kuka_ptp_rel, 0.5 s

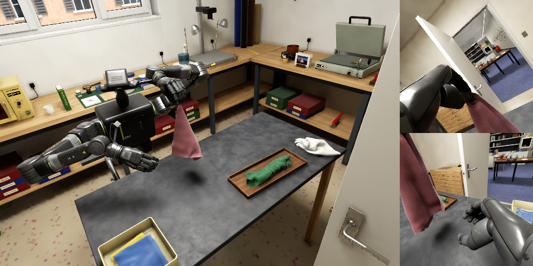R joints 106 56 -76 118 83 -44 72, 503 -62 187, 0 72 -69, 97 17 17, 36, tips 15 21 124, 21 72 126, 4 72 126, -13 73 122, -27 75 109. L joints 147 33 -87 108 57 -84 76, 521 83 413, 70 1 -71, -71 0 -70, 0, tips 13 -43 123, 17 -55 125, 3 -53 124, -12 -50 121, -28 -51 109. Torso joints 177. Base. Camera 1300 -329 823, -70 46 -54, 59 81 -8

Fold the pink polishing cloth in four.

R: PTP_REL {A1 -0.23, A2 -1.02, A3 0.08, A4 4.10, A5 -12.20, A6 -2.38, A7 18.95}
R: GRIP(39.6)
R: SET_thumb({thumb_x -0.1, thumb_y -1.8, thumb_z 0.0})
R: SET_index({index_x 0.0, index_y 1.9, index_z 0.0})
R: SET_middle({middle_x 0.0, middle_y 1.9, middle_z -1.0})
R: SET_ring({ring_x 0.0, ring_y 1.9, ring_z 0.0})
R: SET_little({little_x 0.1, little_y 1.9, little_z 0.0})
